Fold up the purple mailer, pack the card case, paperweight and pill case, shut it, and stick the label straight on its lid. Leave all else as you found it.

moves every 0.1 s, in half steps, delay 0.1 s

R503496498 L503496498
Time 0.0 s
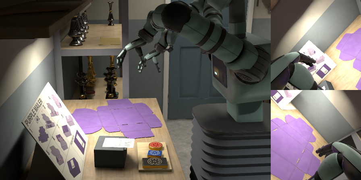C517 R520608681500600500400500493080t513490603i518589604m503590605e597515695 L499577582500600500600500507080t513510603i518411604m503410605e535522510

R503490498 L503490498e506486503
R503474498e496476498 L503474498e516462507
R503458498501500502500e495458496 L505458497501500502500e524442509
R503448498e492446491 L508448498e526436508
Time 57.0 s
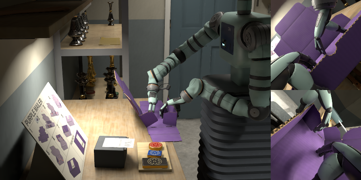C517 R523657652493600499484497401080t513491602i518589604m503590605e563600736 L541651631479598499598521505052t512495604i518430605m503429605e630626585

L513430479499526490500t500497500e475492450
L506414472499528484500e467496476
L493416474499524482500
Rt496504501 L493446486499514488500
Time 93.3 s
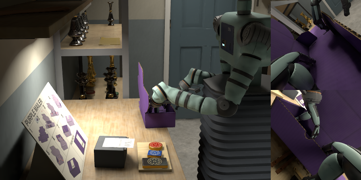C517 R546651662483598496403482482050t513508604i518571605m503571605e629626717 L521657634492600500540503408080t512511602i518411604m503410605e595618578

R453450509498482500500e409500557
R470432506506486492500e414498527
R479424509509486486500e421494508
R485426515507484484500e432492500
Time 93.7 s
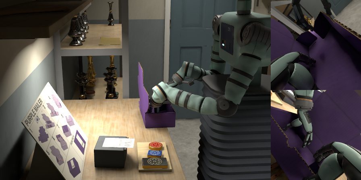C517 R538639663485599495406484469050t513507604i518570606m503570605e610625724 L521657635492600500540503408080t513512602i518411604m503410605e595618578

R491454512503490488500e458494498
R496484504
hold
R500498500502500500500
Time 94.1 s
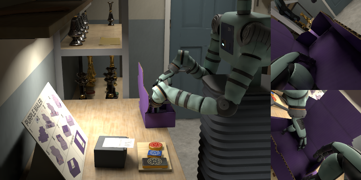C517 R537631665492600496407491464050t513508604i518570606m503570605e605625724 L521657634492600500540503408080t513512602i518411604m504410605e595618578

hold
R498500500 Lm503510502
hold
hold
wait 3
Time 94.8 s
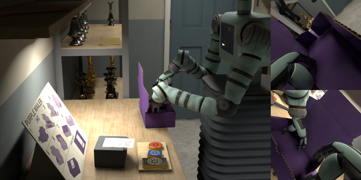C517 R537631665492600497407491463050t513508604i518570606m503570605e605625724 L521657634492600500540503408080t513511602i518411604m503410605e595618578

hold
hold
hold
Lt499493501
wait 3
R499500544502470500500t500495500i500505499m500505500
R501500588506442500500
R502500606510432503500 Lm503511502
R504502604510432507500i500502500
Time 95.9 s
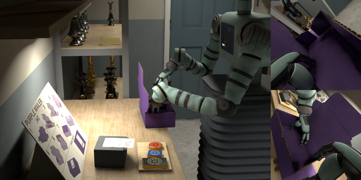C517 R537632680491600499426492434058t513504604i518575605m503575605e603617747 L521657634492600500540503408080t513511602i518411604m503410605e595618578

R510512599511438519500e542432615
R517524591514446533500e575444584
R523534583516452543500e595450563
R528540578513454549500e597448548
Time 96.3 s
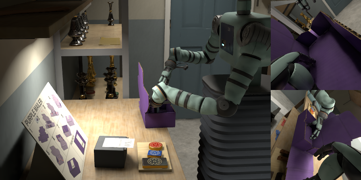C517 R540636701468595500462488408060t513503604i518575605m503575605e617603768 L521657635492600500540503408080t513512602i518411604m504410605e595619578

R528546572513458553500e584442543
R524550563513462553500e558438539
R518552541513470551500 Lt500492502
R511556523511480547500e532500494
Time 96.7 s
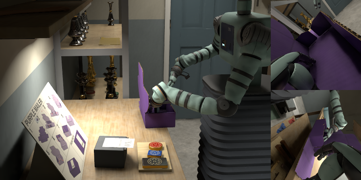C517 R545647714435576494495487401060t513503604i518575605m503575605e630592776 L521657635492600500540503408080t512512602i518411604m503410605e595619578

R507562512511486547500e561556441
R508574500513488555500
R507578490513488557500 Lm503510503
R487550485508494537500e523578377
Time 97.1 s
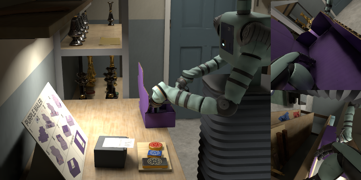C517 R546662715412546491508495400060t513503604i518575605m503575605e645610753 L521657635492600500540503408080t512512602i518411604m503410605e595618578

R463518486
R449508489
R450500491
R470470496500500494500 Lt501493501
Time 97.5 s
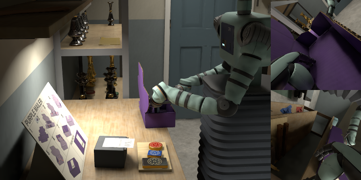C517 R538665712409541491509497400060t513503604i518575605m503575605e641616746 L521657634492600500540504408080t512511602i518411604m503410606e595618578

R488442499503500488500
R490428493503500486500
R485428487501500484500
R479430477499500480500
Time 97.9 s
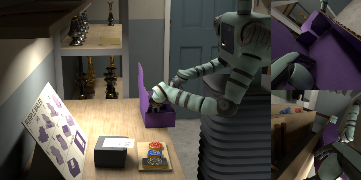C517 R535653711413549492508498400060t513503604i518575605m504576605e636610757 L521657634492600500539503408080t512511602i518411604m503410606e595618578

R476434469499500476500 Lt501494501m503511502
R474440462499500474500
R474444456501500474500
R475448450501500474500m500501500 Lm503511501
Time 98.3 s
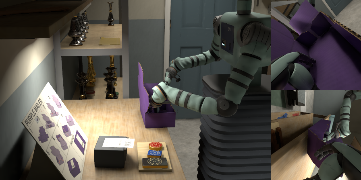C517 R531639704423563492508497400060t513503604i518575605m503575605e624603768 L521657635492600501539504408080t513512602i518411604m503410605e595618578

R475454444501500474500
R475462441502500472500e417512479
R477468439502500472500
R480476433499500476500 L504522496
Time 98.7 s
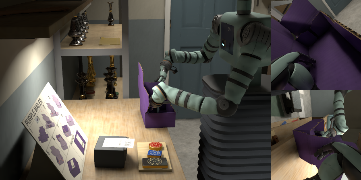C517 R526630691438579494508498400060t513503604i518575605m503575605e603605763 L521657635492600500539503408080t513512602i518411604m503410605e595618578

R482484431495500480500
R484498433489500487500m500501501 Lt500492502m504510503
R488512435480500495500
R489530443474500499500e511538453
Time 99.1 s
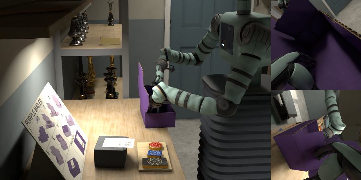C517 R524630676447584487507489401059t513503604i518573605m503576606e593609755 L521657635492600500539503408080t513512602i518411604m504411605e595618578

R487542455472500498500i500503500e520536457
R491530475482500499500i500505500m500499499 Lm503510502
R496510492i500505500 Lt501492501
Ri500504500
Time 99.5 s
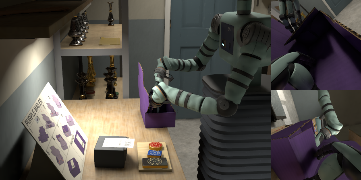C517 R522636670448582476507476403060t513503604i517575605m503576605e595614749 L521657635492600500540503408080t513512602i518411604m504410605e595618578

R498500500500500500500
Ri501503500 Lt501493501
hold
hold
Ri501501499
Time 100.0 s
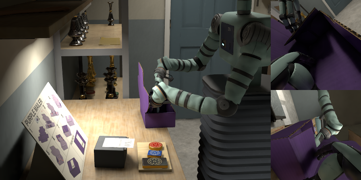C517 R522636670447581476507476403061t513503604i517577606m503575605e596614749 L521657634492600500539503408080t513511602i518411604m504410605e595618578

R498504496498500500500t500505500i501498500m500495500
R494512492494500500500i500496500
R493520490492500500500t500505500i500494500m500495500
R492526492494500498500t500505500m500495500 Lt501492502m503511503
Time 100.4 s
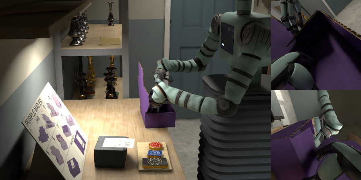C517 R522638668448580472507472404053t513507604i518574605m503571605e596614748 L521657634492600500539503408080t513511602i518411604m504410605e595618578

R492526492496500498500t500505500i500495500m500495500
R492522494500500500500i500494500m500495500
R494518496504500500500t500504500i500495500m500495500 Lm503511502
R494514496t500499500i500495500m500495500 Lm503511502
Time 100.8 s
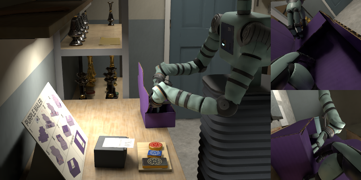C517 R521643667448580471507470405045t513511604i517570605m503566605e596615746 L521657634492600501539504408080t513511602i518411604m504410606e595618578

R494512496506500500500i500499500m500495500
R492518498512500501500m500495500
R490524501514502501500m500495500
R490524503514502501500t501508500i500495500m500498500
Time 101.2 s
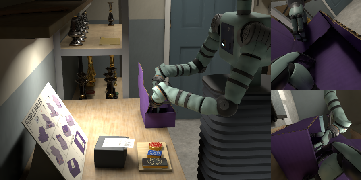C517 R519647667447582477507478403043t513509604i517568605m503561605e595616744 L521657634492600500539504408080t513511602i518411604m504410605e595618578

R490520503514500501500
R490516505514500501500
R492512506512500501500t500506499i500495499m500496499
R494510504510500501500t500505499m500495499 Lm503511501
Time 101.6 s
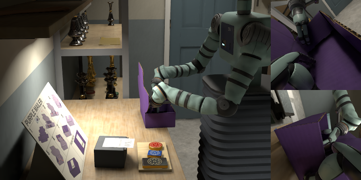C517 R518651668447583485507486401034t513516605i517564605m503561605e593616743 L521657634492600500539504408080t513511602i518411604m504410605e595618578

R494508504510500501500t500505499i500495499 Lt501493501
R496506506508500500500t500505499i500496500m500495500
R498504506506500500500t500506499i500495500
R498502504506500500500t500506499i500495500m500495499
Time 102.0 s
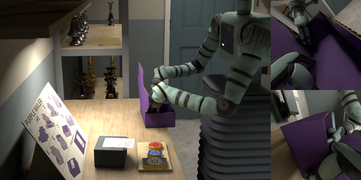C517 R517652669446583490508493401023t513522603i517559604m503557605e592616743 L521657634492600500539503408080t513511602i518411604m504410605e595618578

R496502502506500500500t500506499i500494499m500494499
Rt500507499i500493499m500493499
R498504502502502498500t500508499i500492499m501493499
R498504504504502498500t500509498 Lm503512503
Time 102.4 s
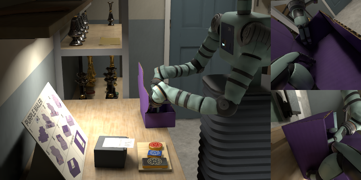C517 R517652669446584492507496400021t513523604i517558605m503556605e592616742 L521657634492600500539503408080t513511602i518411604m504410605e595618578

R496504504t501510497i500492498m501493498
R496504504502500500500t501511497i500491498
Rt501512496i500491497m500492497 Lt502493501m502513502
Rt501513496i500490497 Lm502513502
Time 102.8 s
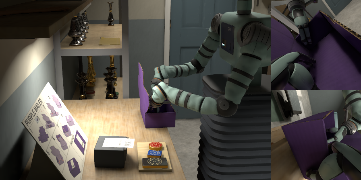C517 R517652669445583493507497400019t514524604i517557605m504555605e592616742 L521657634492600500539503408080t513511602i518411604m504409605e595618578

Rt501514495m500492497
R496502502t501515495i500490497
R494500502
R494498502t501517494i500489497m501491497
R492498502 Lm503514503
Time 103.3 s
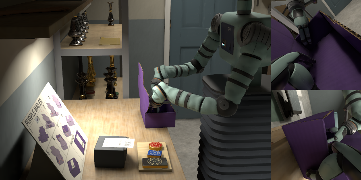C517 R517652669445584494508497400019t514524603i518556604m503555605e591616742 L521657634492600500539503408080t513511602i518411604m503410605e595618578

R492496502t501519493i499488496 Lt502493502
R492494502
R490494501t500520492i499486495m500490496 Lm503514502
R490492501t500524491i499483495m500487496e498502494 Lt502492502
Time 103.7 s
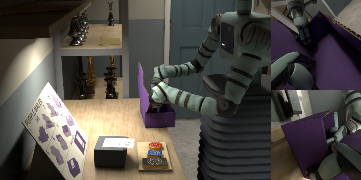C517 R517652669446584494508497400018t515525603i518556604m504555605e591615742 L521657634492600501539504408080t513511602i518411604m503410606e595618578

hold
Rt500525490i499483495m500486496
Rt500527488i500483494m500487495
Rt500528487i500485494m500488496
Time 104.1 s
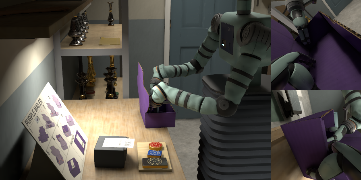C517 R516652670446584494508498400011t515527603i517551604m504551604e591616742 L521657635492600500539504408080t513512602i518411604m503411605e595618578

R498494496500500500500t500528486i500488495m499490496
Rt500528486m499490497
Rt501530484i499488495m500489495 Lm504512502
Rm501489495
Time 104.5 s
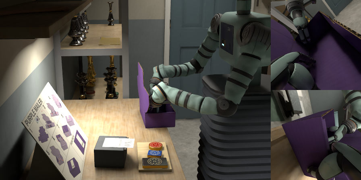C517 R516652670446584494508498400004t515530603i518546603m504546605e591616742 L521657635492600500539504408080t513512602i518411604m503411605e595618578

R498496494t500526487i499490496m501490495
R498500492t499519492i499495498m500493497
R499502490t498515494i500498499m500494498
R499506488t497512496i500500501m500496499
R497510488t497510497i500502501m500497499 Lt501492501m505512501
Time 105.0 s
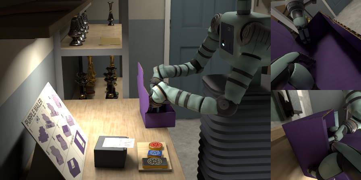C517 R516652670446584494508498400005t514528603i517546603m503546605e591616741 L521657635492600500539504408080t513512602i518411604m503411605e595618578

R497514490t498509497i500503501m500498499
R496514492t500509498i500501500m501500500
R496514492t502508498 Lt502493501
R498516492 Lm504511502
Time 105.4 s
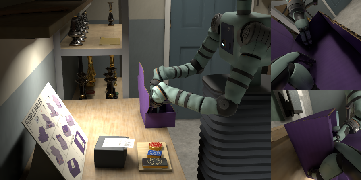C517 R516654670445584494507498400007t510526604i517548604m503545604e591616741 L521657635492600500540503408080t513511602i518411604m504411605e595618578

R498516494t504508498
R498516494t504508498m500499499
Ri500501500 Lm503510503
Lt503493502
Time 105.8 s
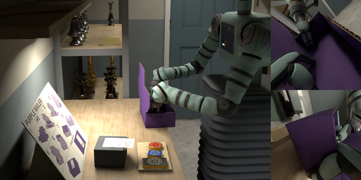C517 R516656669446584495507498400009t509524604i518547604m504545604e591616740 L521657634492600500539503408080t512511602i518411604m505411605e595618578

R498512496t504508498
Lm502510503
hold
Lm502509502
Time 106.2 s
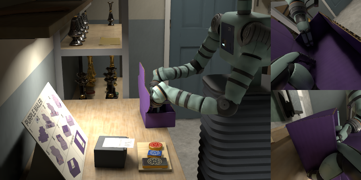C517 R516656669447584495507498400009t510524604i518548604m504545604e591616740 L521657635492600501539504408080t512511602i518411604m505412605e595618578

hold
Rt504508499m500500501 Lm502508502
R498504498t503504499i500504501m499504501
R498494498t503495501i500512502m499514502
R496488500t503489501i500517502m500518501 Lm502507502
R496482500t502488500i500515500m500516500 Lt503494501
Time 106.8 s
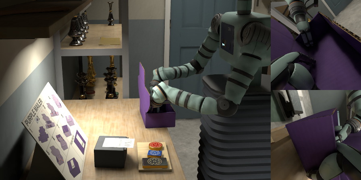C517 R516655669447584495507498400019t512522605i518555605m503552605e590616741 L521657635492600501539504408080t513511602i518411604m505412606e595618578

R498480500t501490500i500509500m500511500 Lt503494501m501507502
R500484502t500495500
R498488502t500499500i500501500m500503500 Lm501506502
R498488502 Lm500506501
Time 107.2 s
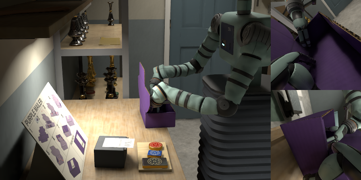C517 R516652669446584494507498400042t513511605i518567605m503566605e590615742 L521657634492600501539504408080t513510602i518411604m504411606e595618578

Lt503495500
hold
Lt504496501
hold
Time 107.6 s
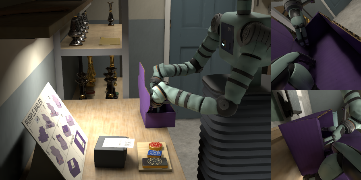C517 R516650670446584494507498400042t513512605i518567605m503567605e590615742 L521657635492600500539503408080t513511602i518411604m504411605e595618578

Lt504495501m500506502
Lm500505502
hold
Lt504494501
R498500500 Lm500505502
hold
Lt504494502
Lm500504503
hold
Lt504493502
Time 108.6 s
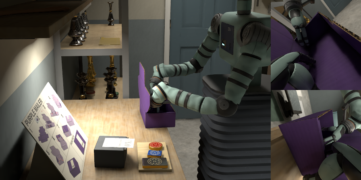C517 R516650670446584494507498400042t513512605i518567605m503567605e590615742 L521657635492600501538504408080t513511602i518411604m504411606e595618578

Lm500503502
hold
Lt504494501m500503501
hold
hold
Lt504495501
Lm500503501
Lt504496500
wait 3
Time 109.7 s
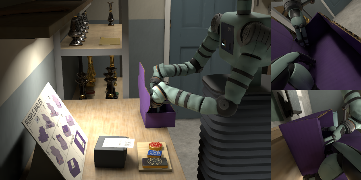C517 R516650670446584494507498400042t513512605i518567605m503567605e590615742 L522657634492600500538503408080t513510602i518411604m503410605e595618578

hold
hold
Lt504495501
Lm499503502
hold
Lt504494502
hold
hold
Lm500502502
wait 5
Lt504495501
Lm500501502
hold
hold
Lt504496501m500501501
Lt504496500
hold
hold
Lt504496501
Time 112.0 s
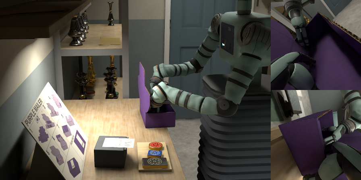C517 R516650670446584494507498400042t513512605i518567605m503567605e590615742 L522657634492600500538503408080t513510602i518411604m504410605e595618578

hold
hold
hold
hold
Lm499501501
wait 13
Lm500500501
hold
hold
hold
hold
hold
hold
hold
hold
Lt504497500
hold
hold
hold
Lt504496501
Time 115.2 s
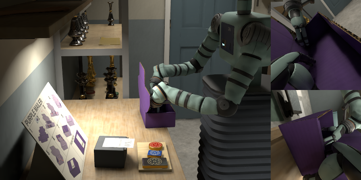C517 R516650670446584494507498400042t513512605i518567605m503567605e590615742 L521657634492600500538503408080t513510602i518411604m504411605e595618578

hold
Lt504495502m500501502
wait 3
R516458501500502494500t500498500i500502500m500503500 L498504496496506504500t504494501
R536420504501506488500t500493500i500507500m500507500e499490522 L492490494493516510500m500500501
R547418517497514474500e496484528 L484488495493528518500t502496501
R550430531494524462500m500504500e494476536 L484490493491536526500t499502501
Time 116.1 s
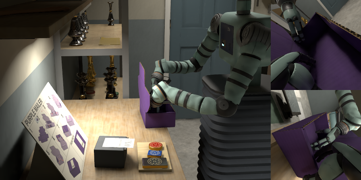C517 R519642670449586496505498400046t513510605i518569605m503569605e590614745 L520656634489599498533502406080t516506603i518411604m504410606e594618577

R545448547492534458500e504476540 L486494493488540529500t497505501m500500499
R535464558490544459500 L486498495490540528500t497505500
R516470575490544461500 L490500495493524516500
R497474590492540463500 L498498498498508506500
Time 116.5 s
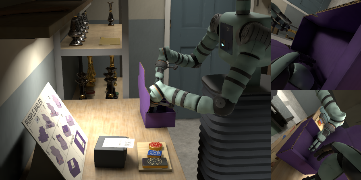C517 R529631680475597500479494402055t513505605i518573605m503573605e591609753 L516656632468595497504498400080t514510604i518411604m504411606e591616574

R480476597496532470500e501454552 L500498500
R473480593499522478500e496458540 L498498498
R481486555501512488500 L483498483
R495494518 L466498468
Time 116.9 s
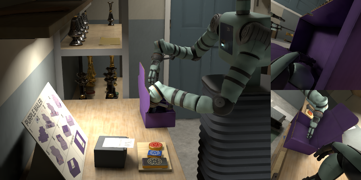C517 R525626702499600499454499411055t513505605i518573605m503573605e592599765 L514656632466594497501497400080t514510603i518411604m504411606e589614573

L458498460
L456498459t499501500
L456498459500502500500
L456496459
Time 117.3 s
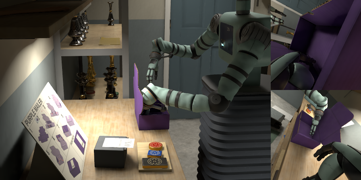C517 R525626703500600500454499411055t513505605i518573605m503573605e592599766 L505656623466594498500497400080t513510603i518411604m504411606e583610572

L458496462
L466492468500498500500
L498462500502492494500
L532430530505482488500
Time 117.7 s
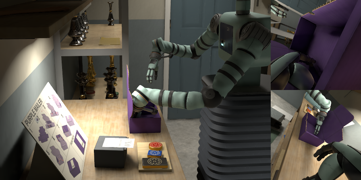C517 R525626703500600500454500411055t513505605i518573605m503573605e592599766 L497654616467594498501498400080t513511603i518411604m504411606e578606572

L546412533507474484500e517506481
L549408519509468480500
L547426479509464480500
L548450439509464482500
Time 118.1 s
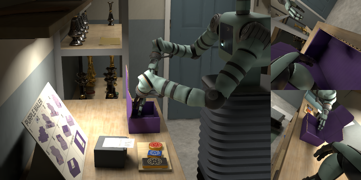C517 R525626703500600500454499411055t513505605i518573605m503573605e592599766 L506636621479598497521502402080t513511603i518411604m504411606e583606564

L545470412509468484500
L544484402507472488500e556496437
R502496498 L553484405505474490500e564496440
L565480414503476488500e570490438
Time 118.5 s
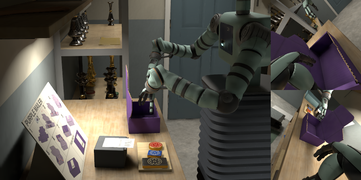C517 R525626703500600500454499411055t513505605i518573605m503573605e592599766 L515631605488599499542504409080t513511603i518411604m504411606e592606554

L578478432503478488500
L589474445501480490500
L595470451501482490500
L591472455503484490500e581472455
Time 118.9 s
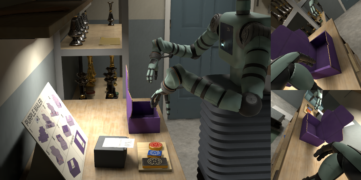C517 R525626703500600500454499411055t513505605i518573605m503573605e591599766 L534625589496600499558502419080t513511603i518411604m504411606e614601538

L558484473502490492500e551484477
L520494493
L504498500
hold
